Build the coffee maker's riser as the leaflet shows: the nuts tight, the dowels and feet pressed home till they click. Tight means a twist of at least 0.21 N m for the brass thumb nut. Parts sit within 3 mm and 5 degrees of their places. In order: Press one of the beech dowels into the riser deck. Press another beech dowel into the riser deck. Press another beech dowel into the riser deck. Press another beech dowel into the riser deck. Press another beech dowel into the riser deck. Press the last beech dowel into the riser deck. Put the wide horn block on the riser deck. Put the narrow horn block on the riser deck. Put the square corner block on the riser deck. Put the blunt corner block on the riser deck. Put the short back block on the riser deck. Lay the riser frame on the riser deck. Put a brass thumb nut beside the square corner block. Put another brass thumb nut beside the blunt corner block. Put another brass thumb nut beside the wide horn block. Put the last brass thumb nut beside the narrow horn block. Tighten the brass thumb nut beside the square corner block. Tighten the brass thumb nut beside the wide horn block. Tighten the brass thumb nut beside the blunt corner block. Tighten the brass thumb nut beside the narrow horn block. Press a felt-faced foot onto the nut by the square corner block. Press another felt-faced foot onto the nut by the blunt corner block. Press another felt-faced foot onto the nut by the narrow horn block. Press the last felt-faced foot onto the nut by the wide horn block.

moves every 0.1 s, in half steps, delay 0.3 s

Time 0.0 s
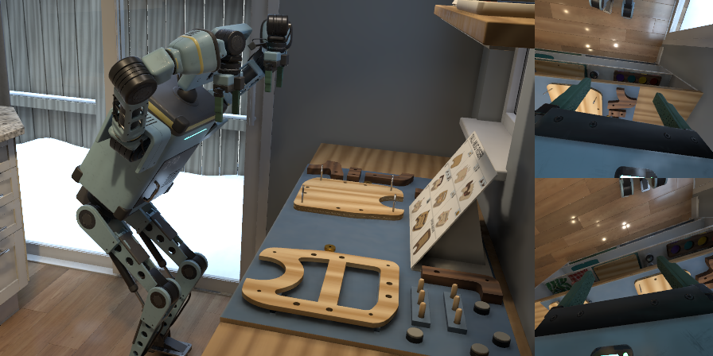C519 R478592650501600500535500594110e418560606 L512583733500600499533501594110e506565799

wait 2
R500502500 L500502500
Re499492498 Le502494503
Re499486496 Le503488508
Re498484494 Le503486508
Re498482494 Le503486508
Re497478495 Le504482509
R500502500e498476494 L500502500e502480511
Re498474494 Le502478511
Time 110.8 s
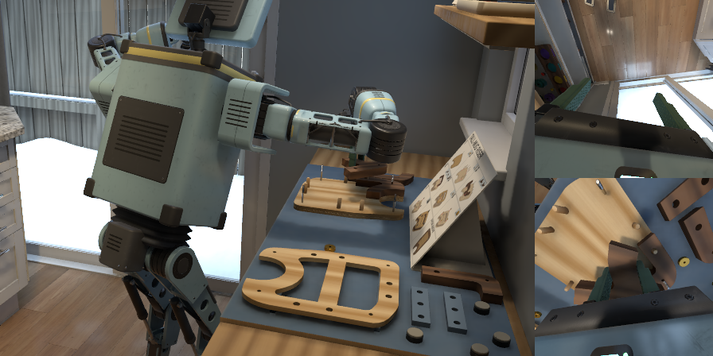C519 R583630667501600501570499571042e582588591 L432598767500600500417500555110e359561752

R525510440497532499500
R511520473498516501500
R504516495
hold
hold
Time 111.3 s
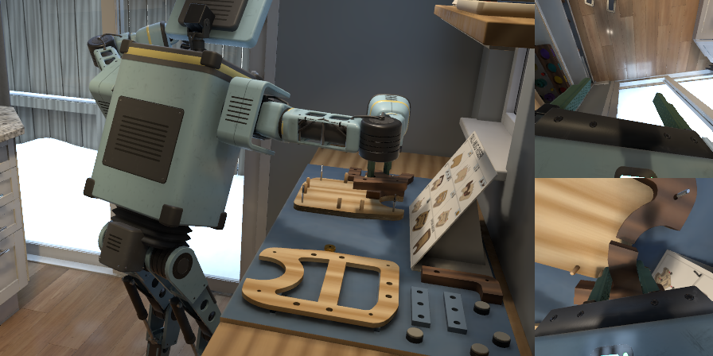C519 R594631641501600500595499531042e573580567 L432597767500600500417500555110e359561752

R499498498
R499500498
R500508500
R497516499
R497518499
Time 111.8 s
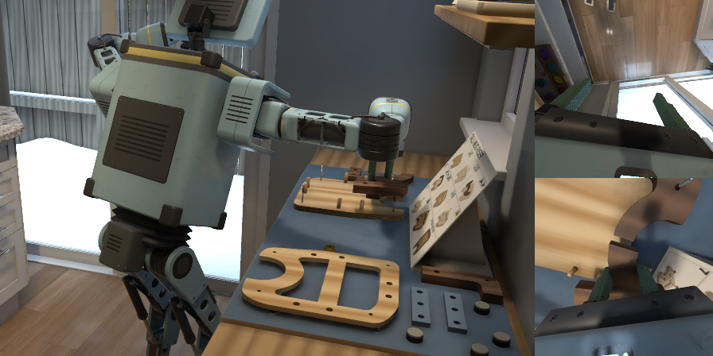C519 R595633640501600500596499529042e572580567 L432598767500600500417500555110e359561752

R500518500
hold
R500502500
hold
hold
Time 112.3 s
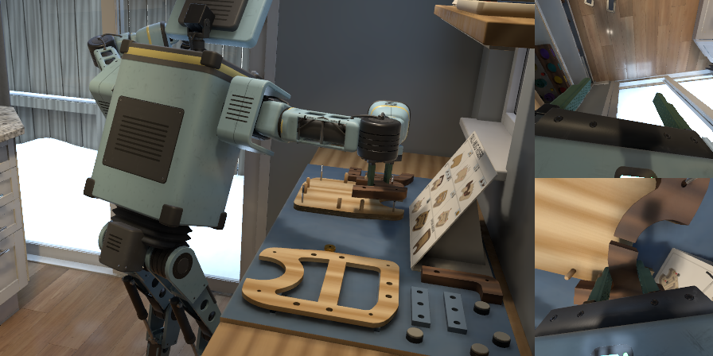C519 R594637640501600500596499529042e572580566 L432598767500600500417500555110e359561752

R499512498
R499526498
R500540500
R500546500
R500542500
R500526500500500500518
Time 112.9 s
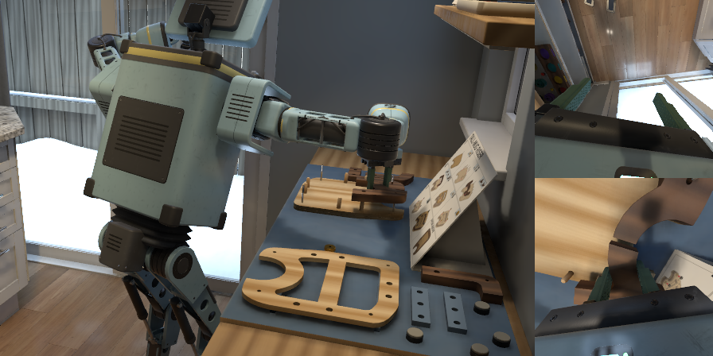C519 R594641640501600500596499529042e572580566 L432598767500600500417500555110e359561752

R500510500
hold
hold
hold
hold
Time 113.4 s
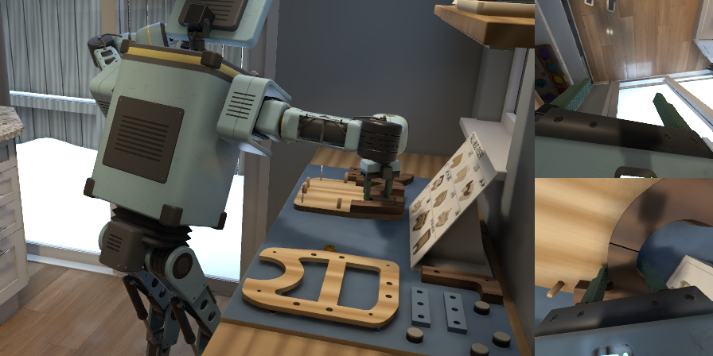C519 R594649640501600500596499529060e573581567 L432598767500600500417500555110e359561752

R500482500
R500462500
R502436499
R502420499
R502430499
R500454500499500498500
R500478500
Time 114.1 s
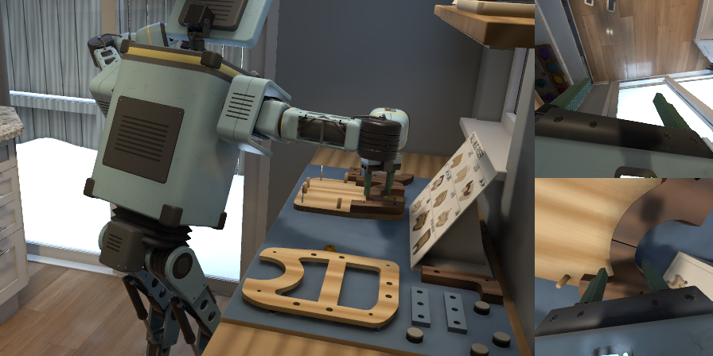C519 R594641640501600500596499529060e572580567 L432598767500600500417500555110e359561752

hold
hold
hold
hold
B499500499
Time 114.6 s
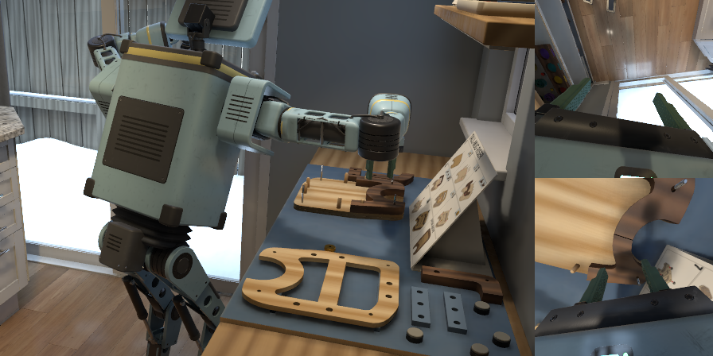C519 R594630640502600500596498529060e572579566 L432598767500600500417500555110e359561752

B491496494
B478491483
B464486472
B454482465
B450480462
B452481463
B460484470
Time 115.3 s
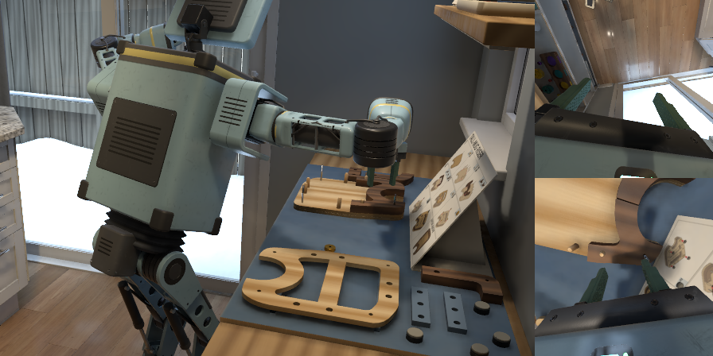C519 R592630620502600499597498523060e567580552 L437598756500600500420500560110e362561747

B473489479
B489496491
hold
hold
hold
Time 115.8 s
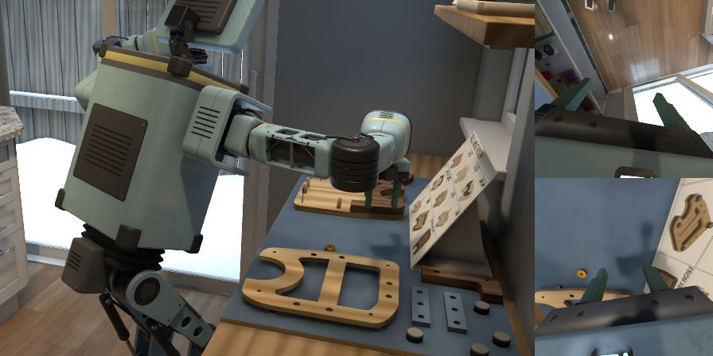C519 R583630579502600500599498512060e550579513 L444597732500600501427500569110e371561732

hold
hold
hold
hold
hold
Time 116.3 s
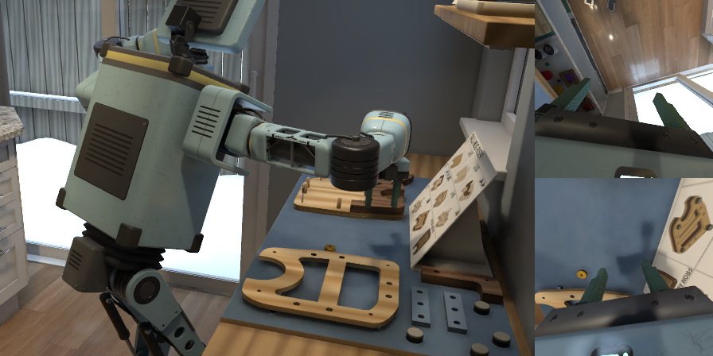C519 R584630581502600499599498513060e550580513 L445597734500600500427500569110e371561732

hold
R498500487500512500516
R496500472500526500500
R492502448501548502500
R488502424499568503500
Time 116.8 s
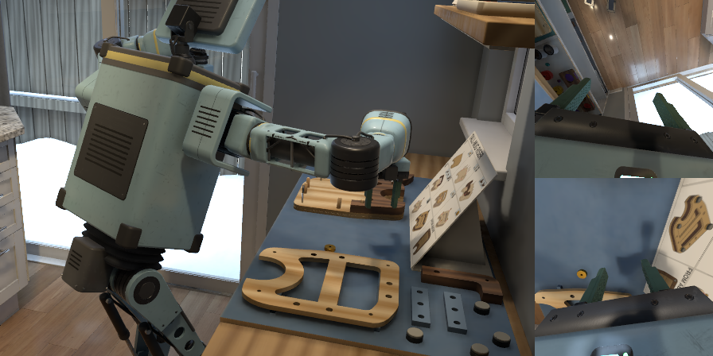C519 R584630581502600499599498512060e550579513 L445598734500600500427500569110e371561732

R487500408499582503500
R486502399501592502500e425464449
R485502397501594502500
R485502397501596502500
R485502397502596503500
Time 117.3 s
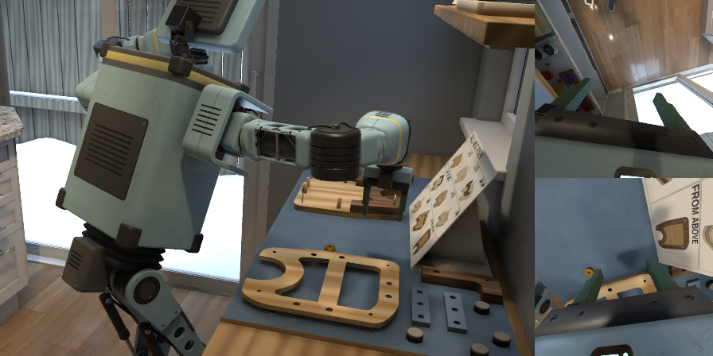C519 R581630562500600499589499455076e538572502 L445598734500600500427500569110e371561732

R489502400502594503500e427476474
R500502406501594502500e445486482
R515502418500594500500e466488492
R545500437500594500500e502494503
R569502456501594502500e537504512
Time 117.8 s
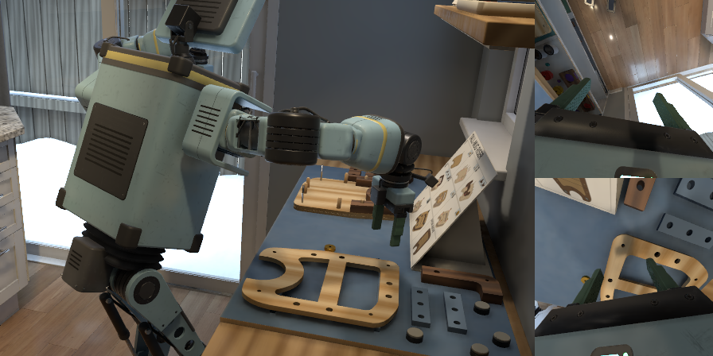C519 R577631534499600502520502402076e516563492 L445598734500600500427500569110e371561732

R591502471500594500500e561512520
R603502477499594498500e571516527
R605502481499596498500e578524535
R605502481499596498500e579530539
R607502480499594498500e581536547
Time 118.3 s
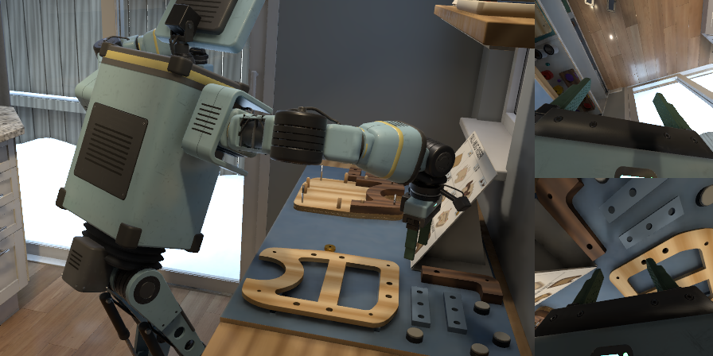C519 R594631520502600503436503423076e519563493 L445597734500600500427500569110e370560732

R605504481499592498500e581546554
R594516483497582499500
R579528486496568498500
R548536492496540498500
R518534498499514498500
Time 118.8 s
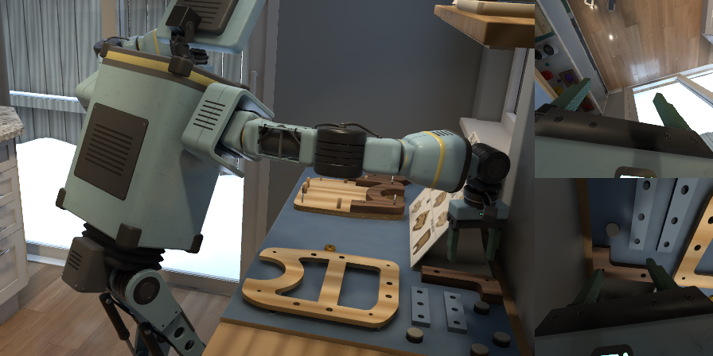C519 R621632515504600500400504500076e540572504 L445598734500600500427500569110e371561732

R503520501
hold
hold
hold
hold
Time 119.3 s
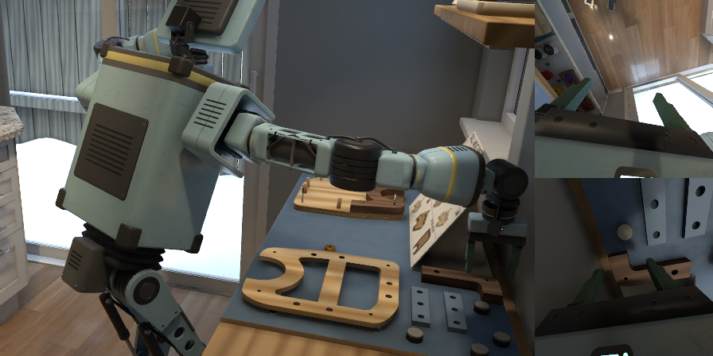C519 R629639513505600498403505525076e550580513 L445597734500600500427500569110e371561732

R501512502
R501528504
R503546508
R503556508
R501550504
R501534502
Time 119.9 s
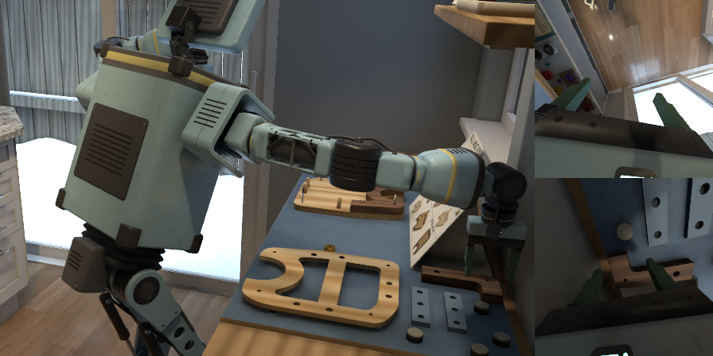C519 R630642513505600498403505525076e550581514 L445598734500600500427500569110e371561732

R502518499
hold
hold
R498500501500500500460
R498500501500500500460
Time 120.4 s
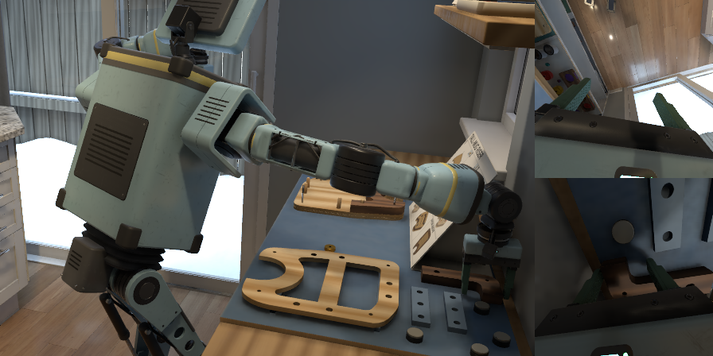C519 R630653514505600498403505525076e552584515 L445598734500600500427500569110e371561732

R500500500500500500460
R500500500501500502460
R500500500500500500460
R500500500500500500490
R500500500500500500490
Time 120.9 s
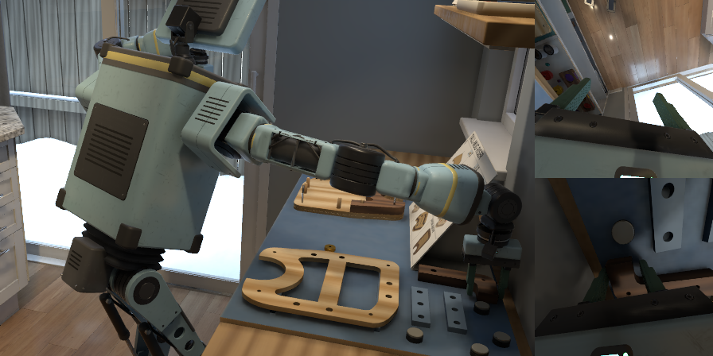C519 R630653514505600498403505525046e552584515 L445598734500600500427500569110e371561732

R503500501499500498490
hold
hold
hold
hold
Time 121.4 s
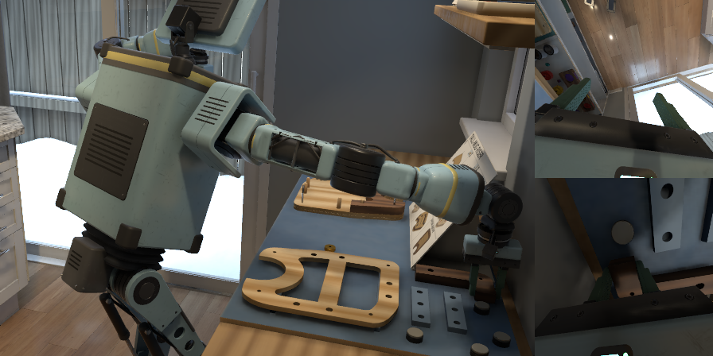C519 R630653514504600498403504525041e552584516 L445598734500600500427500569110e371561732

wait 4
R503486501
R503466501
R497432499
R489406502501496502500
R461410507501482502500
R428430511501466502500e437442441
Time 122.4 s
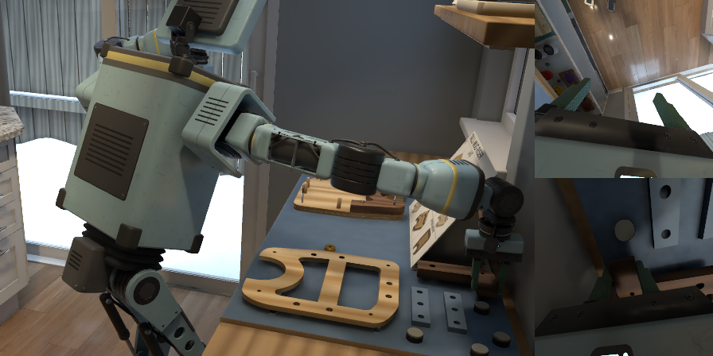C519 R631648515505600497403505525041e552583515 L445598734500600500427500569110e371561732

R402458515501454502500e417438433
R385486519501446502500e409442438
R376502522502440503500e404448446
R368504525502436503500e402458454
R370500529502432503500e405466462
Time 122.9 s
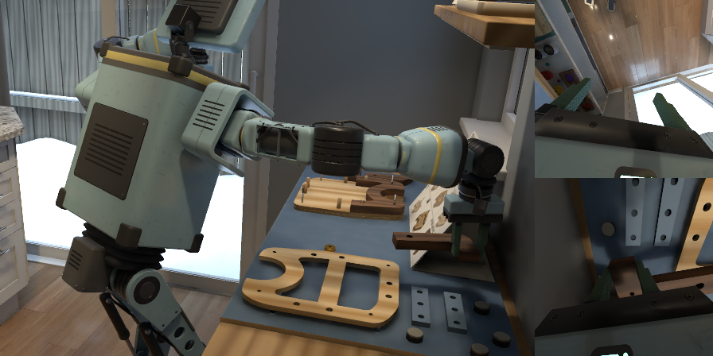C519 R614629517506600498400506498041e539571503 L445597734500600500427500569110e371560732

R371502540502428503500e414476471
R389502564501428502500e440486482
R415502592499428503500e479496494
R438502613499430503500e521506506
R452502623499434503500e549516513
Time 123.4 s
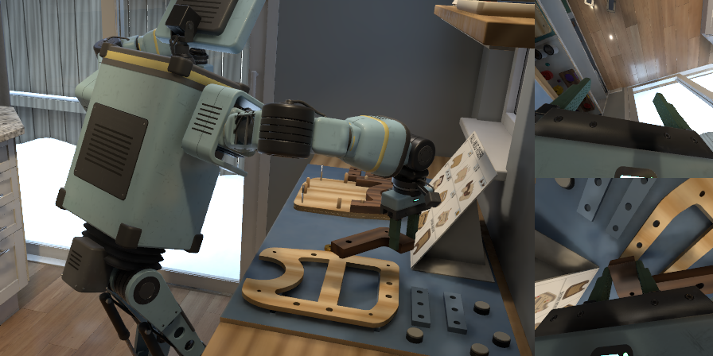C519 R581630526505600501420504440041e513560492 L445597734500600500427500569110e371561732

R458500624501434502500e568524520
R459500623501434502500e582530530
R461500622500436500500e594540541
R461502622498436501500e606556555
R462500624500434500500
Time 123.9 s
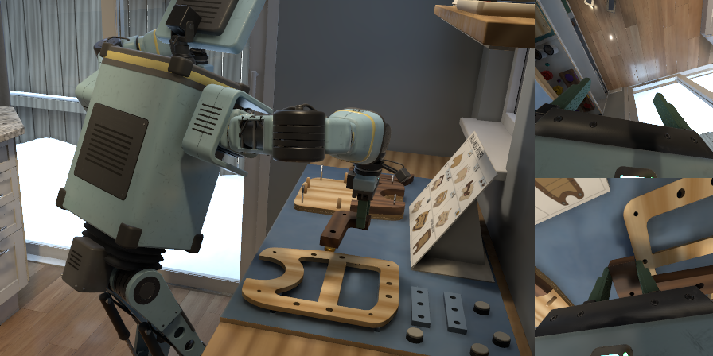C519 R566630558503600502472503404041e519562493 L445597734500600500427500569110e371561732

R462500624500434500500
R462498624500436500500
R464500623500436500500
R462500624499436498500
R463500625499436498500e562562655
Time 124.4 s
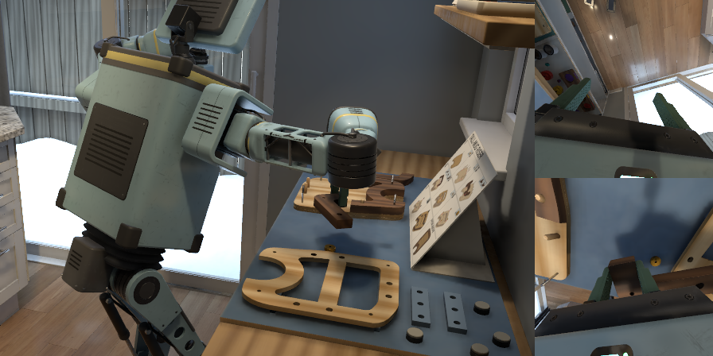C519 R556630592501600502533502406041e548578511 L445598734500600500427500569110e371561732

R461500626500436500500e544536653
R460500625502434499500e528510647
R462500616501438497500e516488633
R466500609501444497500e506482621
R477506580500460500500e500480584
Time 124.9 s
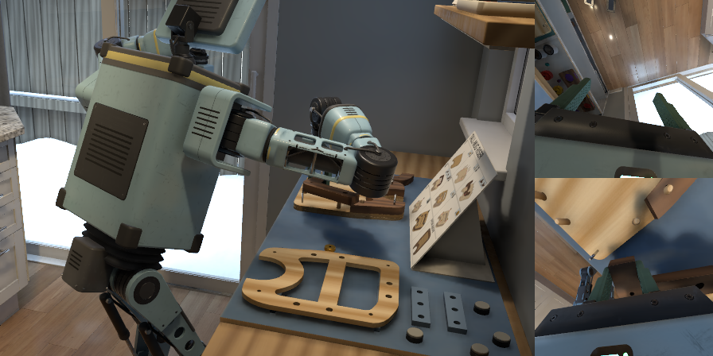C519 R546631626500600502581501442041e567595550 L445597734500600500427500569110e371561732

R485518543501478502500e499488542
R496518515503492501500e499498510
hold
R500502500500500500500
hold
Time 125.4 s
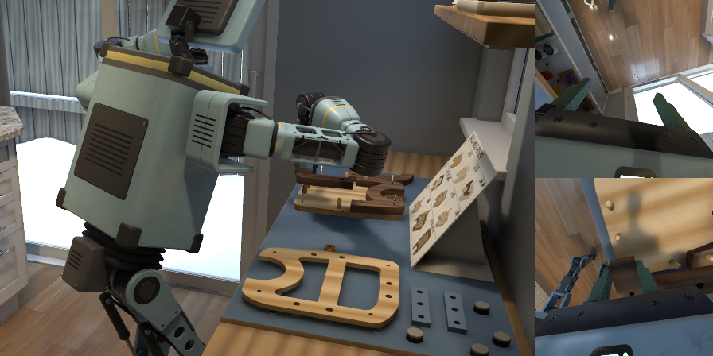C519 R539633647500600501597501476041e569592577 L445598734500600500427500569110e371561732

R500500500
hold
hold
R499498498
hold
hold
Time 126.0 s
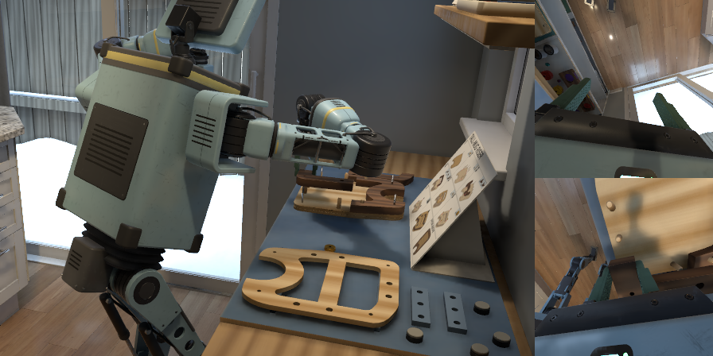C519 R539634647500600502597501477041e569592577 L445598734500600500427500569110e371561732

hold
R499508498
R497516499
R497520499
R500520500500500500500
R499516498
hold
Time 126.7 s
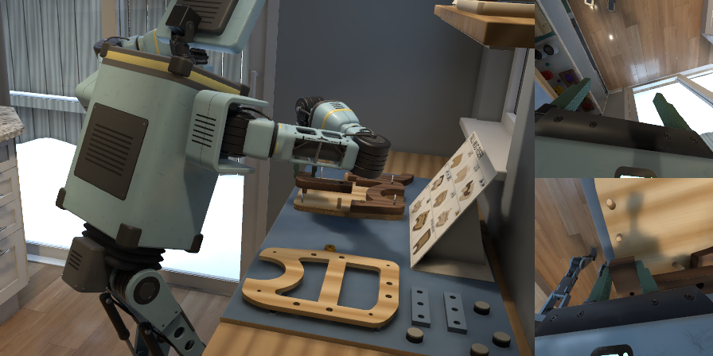C519 R539636647500600502597501477041e569593576 L445598734500600500427500569110e371561732

hold
R499512498
R499526498
R501540497
R501548497
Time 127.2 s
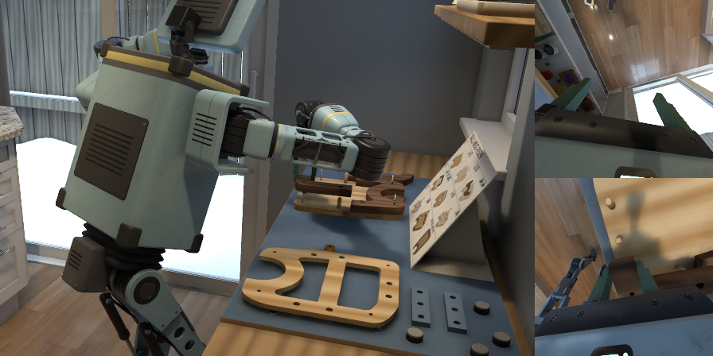C519 R539639647500600503597501477041e569595576 L445598734500600500427500569110e371561732

R499542498
R499528498500500500519
hold
hold
R501498502
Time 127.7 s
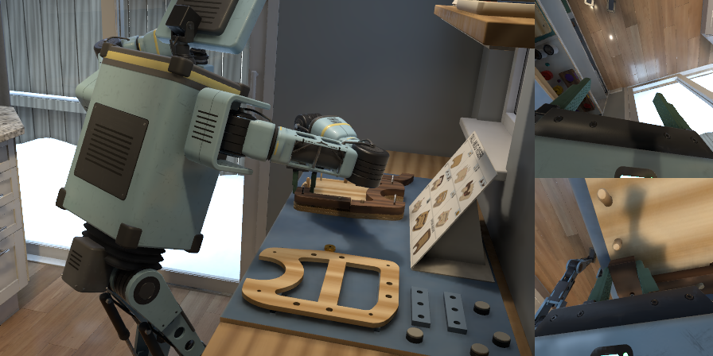C519 R539649647500600502597501477041e568599575 L445598734500600500427500569110e371561732

hold
hold
hold
R500486500 L505510511500498500460
R500468500 L514524524500496500460
R500440500 L527544547500494500460
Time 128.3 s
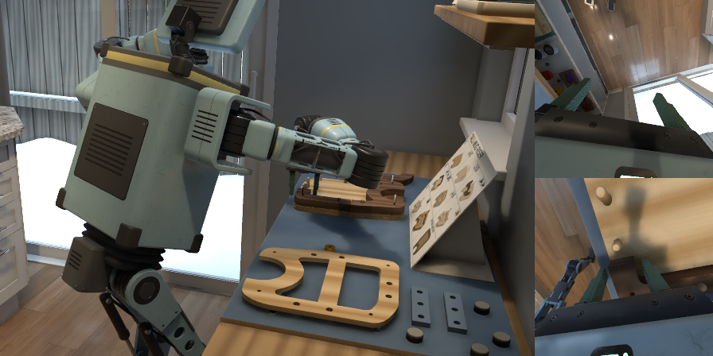C519 R539650647500600502597501477060e568600575 L445598734500600500427500569110e371561732

R506416494 L537562567500490500471
R526416471498500501500 L544576581500488500500
R552432444e507458438 L548580586500486500500e553518515
R569452423497500499500e504464408 L548578583502486499500e557516513
R577468413 L544568574502488499500
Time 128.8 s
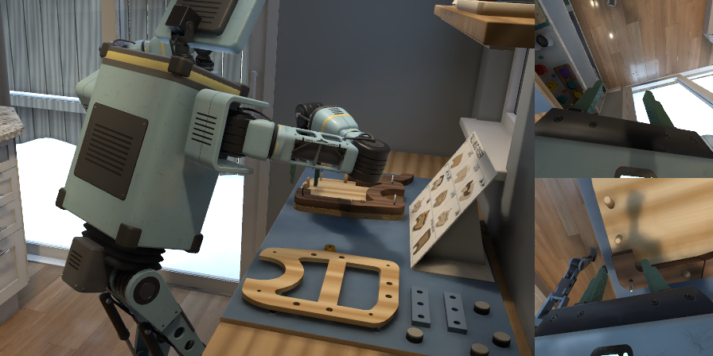C519 R539637647500600503597501477060e569595575 L450606744500600500424500565065e375563734

R573478415 L531552554502492499500
R565480428497500499500 L519532536
R547486447 L509514518502498499500
R528492470
R513496487
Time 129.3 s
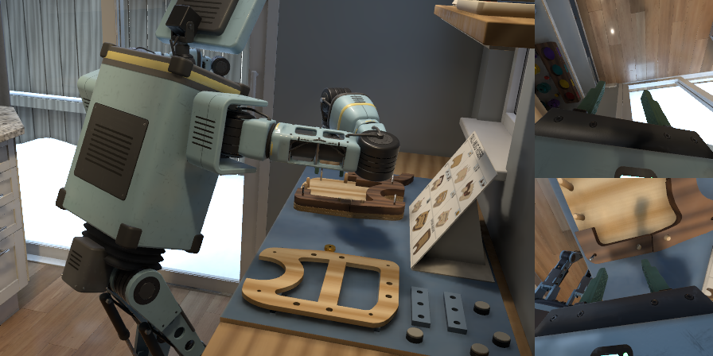C519 R556625627500600501597500477060e569587552 L461625764499600499417500556064e389569737

hold
R500500500
hold
hold
hold
hold
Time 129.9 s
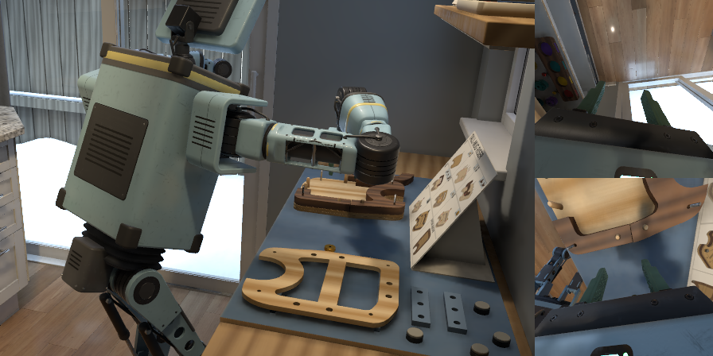C519 R564623619500600500597500477060e567585544 L462627766500600500417500555064e391570737

R499500503
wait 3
B501501497
B504504488
B508508474
R501502502 B512512461
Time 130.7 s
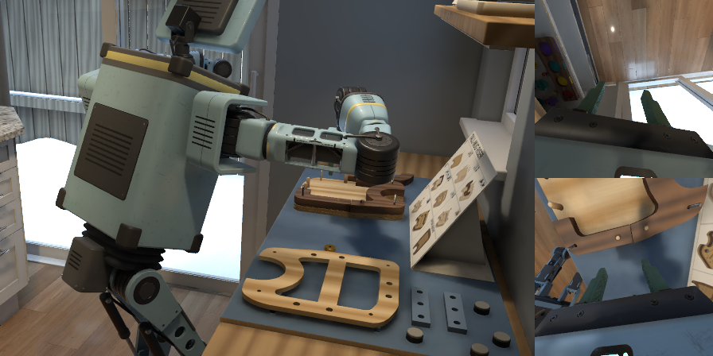C519 R564623619500600500597500477060e567585544 L462627766500600500417500555064e391569737

B516516450
B519519440
B521521433
B523521428
B524522426
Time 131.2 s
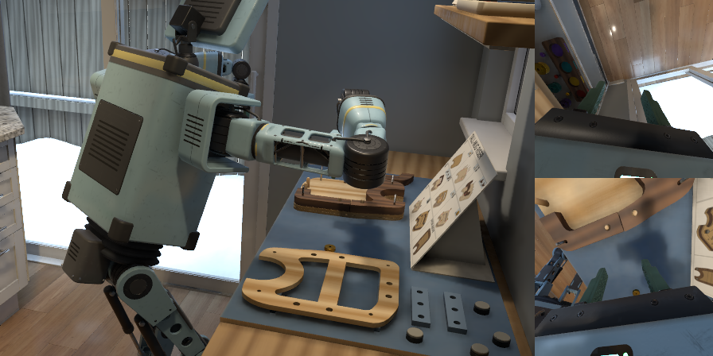C519 R565623610500600500593500464060e560586537 L483627769500600500425500566064e406570748

B523522426
B522521429
B521520434
B518518442
B515515452
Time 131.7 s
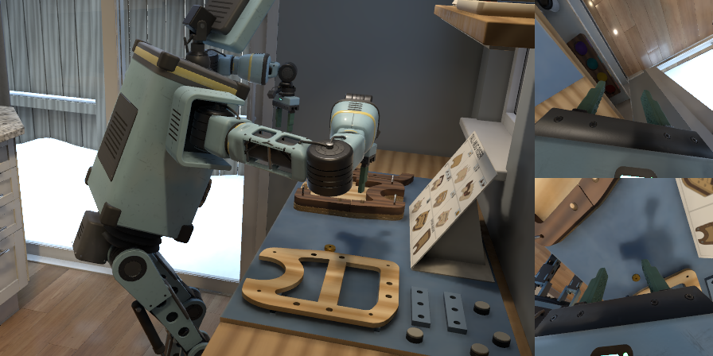C519 R563623591500600500580500440060e539586522 L528627766500600500446500584064e448569767

B511511464
B507507477
B503503489
B501503492
B501507484
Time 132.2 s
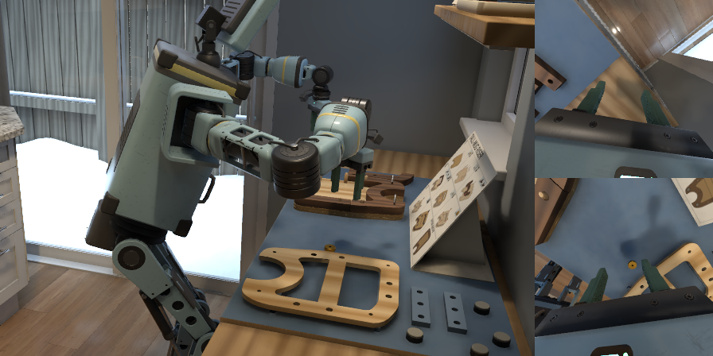C519 R559623579500600500568500426060e521586515 L557627758500600500462500593064e481569773

B502513469
B504519456
B505524445
B506527437
B506529430
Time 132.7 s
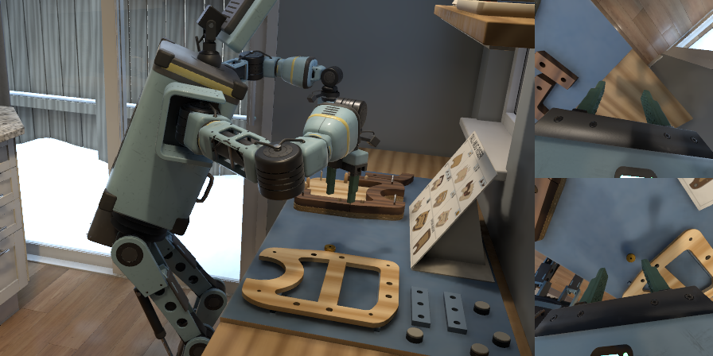C519 R554623574500600500562500421060e513586514 L566627752500600500469500595064e491569774

B507531426
B507532425
B507531427
R501500502 B506529432
B505526438
